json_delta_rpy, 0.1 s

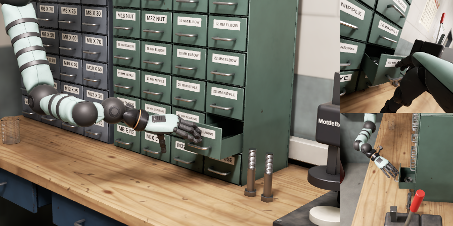R 568 195 154, 13 56 -82, 71 53 47, 96, tips 15 -12 123, 26 105 125, 5 106 125, -16 106 122, -40 102 103. Camera 1667 -1019 648, -67 71 -24, 72 69 1

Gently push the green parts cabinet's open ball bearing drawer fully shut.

{"arm": {"position": {"x": 0.2, "y": 12.4, "z": -0.1}}}
